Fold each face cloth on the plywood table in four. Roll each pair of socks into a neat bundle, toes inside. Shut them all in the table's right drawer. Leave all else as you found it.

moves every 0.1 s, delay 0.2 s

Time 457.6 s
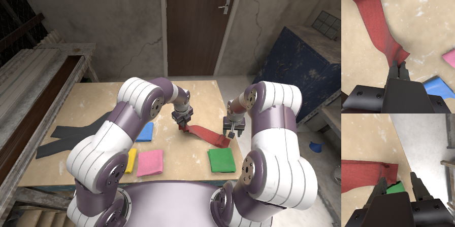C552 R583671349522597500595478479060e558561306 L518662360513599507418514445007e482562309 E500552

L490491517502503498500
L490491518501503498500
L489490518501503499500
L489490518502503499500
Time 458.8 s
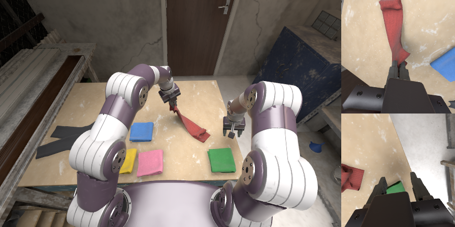C552 R583671349522597500595478479060e558561306 L505650384522597510413524458007e472564319 E500552

hold
hold
hold
hold
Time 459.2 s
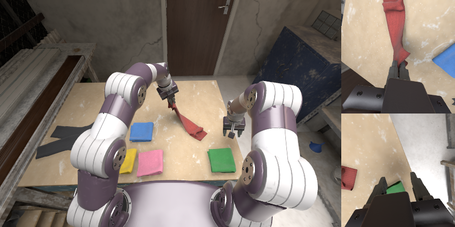C552 R583671349522597500595478479060e558561306 L503649387523597511412526459007e471565320 E500552

L500499499
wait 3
R499497499 L500497499
R500493500e500495501 L500493499e500496501
R500488499e500489501 L499488499e500490501
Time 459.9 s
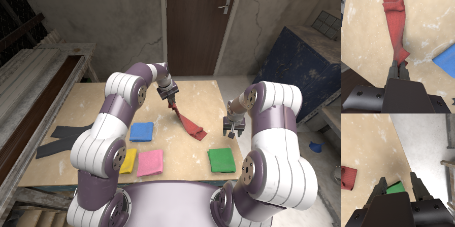C552 R583671349522597500595478479060e558561306 L504649387523597511412526459007e471565320 E500552

R499483499e500484501 L499483499e500484501
R499478499e500480500 L499478498e500481501
R499474499e500477499 L499474498e500479500
R499474499e500478499 L499474499e500479500
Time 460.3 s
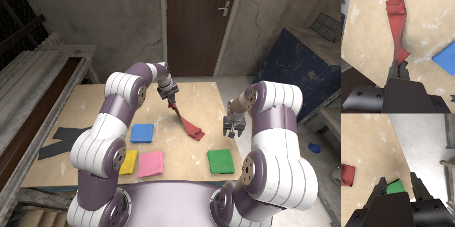C552 R583671349522597500595478479060e558562305 L504648387523597511412526459007e471566320 E500552

R499477499e500480500 L499478499e500480501
R500479499e500480501 L500480499e500481502
R500479499e500480501 L500479499e500481501
R499478499e500480500 L499478499e500480501
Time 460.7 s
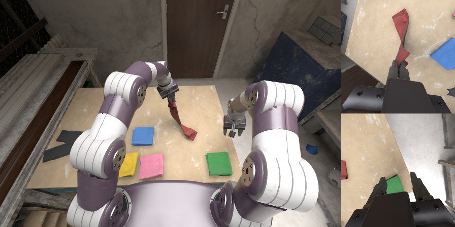C552 R583669349522597500595478479060e558561305 L504647387523597511412526459007e471566319 E500552

R499479499e500481501 L499479499e500481501
R499479499e500480501 L499479499e500481501
R499479499e500480501 L499478499e500481501
R499480499e500481501 L499479499e500481501
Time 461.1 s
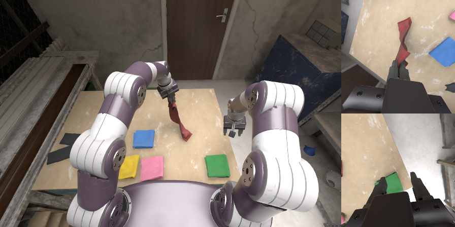C552 R583669349522597500595478479060e558561305 L504647387523597511412526459007e471566319 E500552

R499480499e500481501 L499480498e500481501
R500480499e500481501 L499480498e500482501
R500480499e500481501 L499480499e500482501
R499480499e500481501 L499480499e500482502
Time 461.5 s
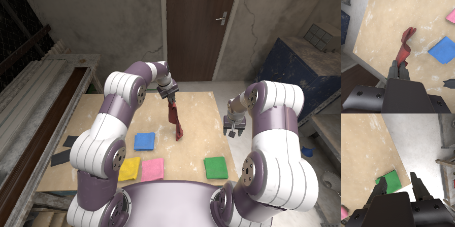C552 R583669349522597500595478479060e558561305 L504647387523597511412526459007e471566319 E500552

R499479499e500481501 L500480499e500481502
R499479499e500480501 L500479499e500481501
R499481499e500481502 L499481498e500482501
R499485499e501485503 L499485498e500484502
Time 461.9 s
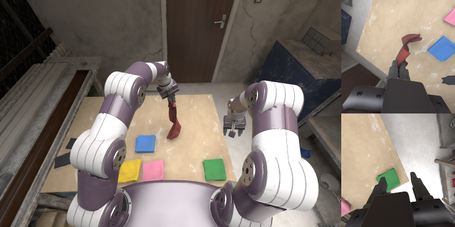C552 R583670349522597500595478479060e558561305 L504647387523597511412526459007e471566319 E500552

R499491498e501490502 L499490499e500490502
hold
R500498499
hold
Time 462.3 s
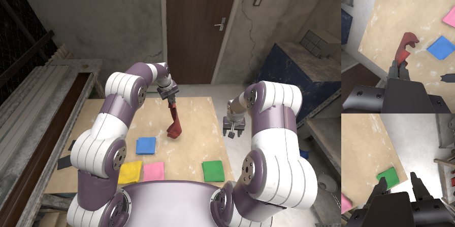C552 R583671349522597500595478479060e558561306 L504649387523597511412526459007e471565320 E500552

hold
hold
hold
hold
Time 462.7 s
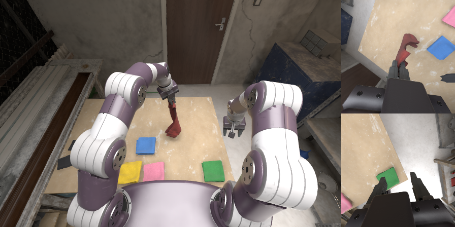C552 R583671349522597500595478479060e558561305 L504648387523597511412526459007e471565320 E500552

hold
hold
hold
hold
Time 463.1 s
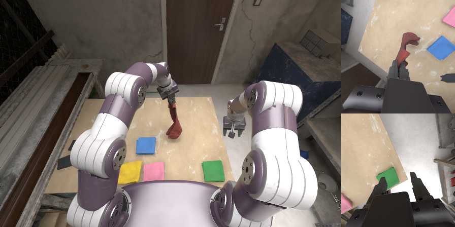C552 R583671349522597500595478479060e558561305 L504648387523597511412526459007e471565320 E500552

hold
hold
hold
R499499499
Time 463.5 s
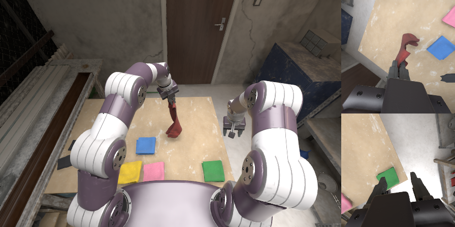C552 R583671349522597500595478479060e558561306 L504648387523597511412526459007e471565320 E500552

hold
hold
hold
hold
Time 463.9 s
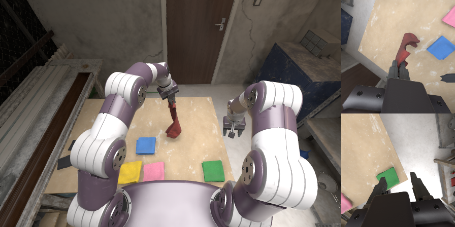C552 R583671349522597500595478479060e558561306 L504648387523597511412526459007e471565320 E500552

hold
hold
hold
hold
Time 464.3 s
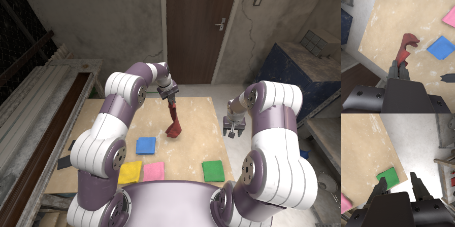C552 R583671349522597500595478479060e558561306 L504648387523597511412526459007e471565320 E500552

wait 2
R498500500501501500500
R495503504504503501500
R489506510509507502500
R483510516513511504500
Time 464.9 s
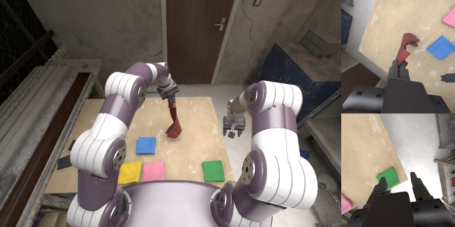C552 R583671349522597500595478478060e558561306 L504648387523597511412526459007e471565320 E500552

R476513521517515507500e495507505
R469514526521519511500e494507507
R462513528525523516500e493509506
R456511529526526521500e491511506
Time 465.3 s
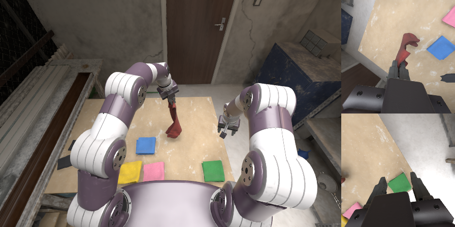C552 R576676356518597514591489461060e557563307 L504648387523597511412526459007e471565320 E500552

R451506528527528526500e490512508
R446501524526528533500e489512509
R447494520525528538500e489513507
R446487514522526543500e488516504 Le500502500
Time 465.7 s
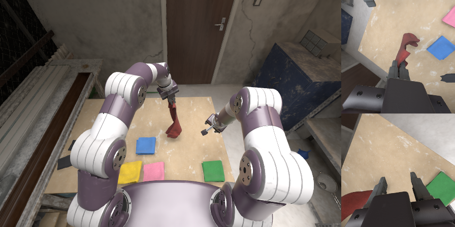C552 R558681369502589546567533433060e553568309 L504648387523597511412526459007e471565320 E500552

R449480508519524547500
R453475501516521549500
R458472494514517550500
R465470489512512549500
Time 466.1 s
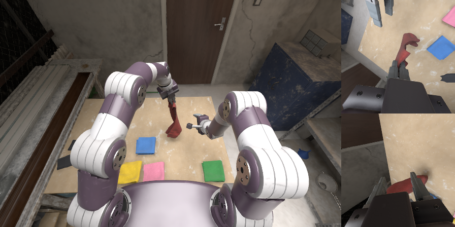C552 R536675377480563575503577437060e547573311 L504648387523597511412526459007e471565319 E500552

R472469486509508547500
R478471484507505543500
R483474483506503536500e492512503
R488477484505501530500e493509504
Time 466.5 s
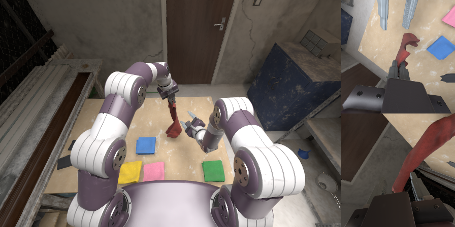C552 R521663373464528589438564455060e542579311 L504648387523597511412526459007e471565320 E500552

R491481486503499524500
R495488490502499516500
R498493494502500508500
R499497497
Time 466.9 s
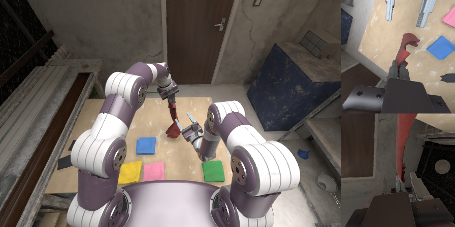C552 R515654367459505591414532460060e539583311 L504649387523597511412526459007e471565320 E500552

R499498499501499501500
hold
hold
R498499502 L501499496
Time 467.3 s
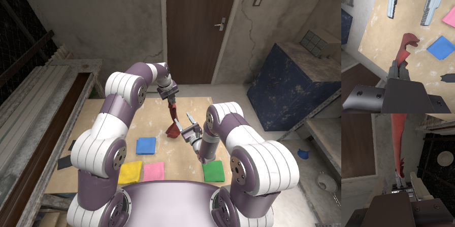C552 R515653366458500591412526460060e539584311 L504648387523597511412526459007e471565320 E500552

R496499506 L502499494
R494500511 L503499491
R493500514 L504499489
R492499515 L504499488
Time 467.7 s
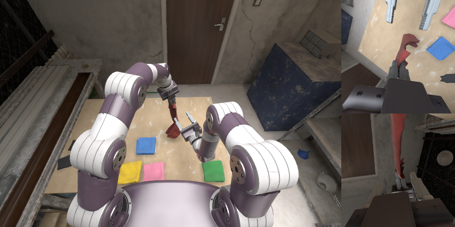C552 R514653367458500591412526459060e539584311 L504649386523597511412526459007e471564319 E500552

R492500515 L504499488
R492500515 L504499488
R493499514 L504498488
R494500511 L504498490
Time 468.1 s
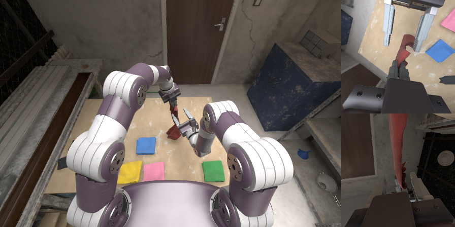C552 R511653374458500591412526459060e536585313 L506649381523597511412526459007e472562316 E500552

R495499508 L503499492
hold
R499499500
R500499499
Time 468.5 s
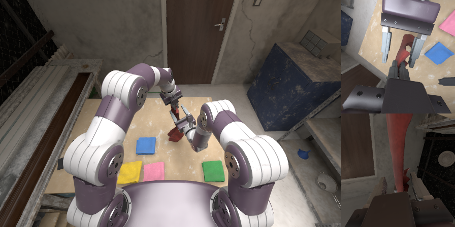C552 R508653380458500591412526459060e535586315 L508648377523597511412526459007e473560314 E500552

hold
hold
hold
hold
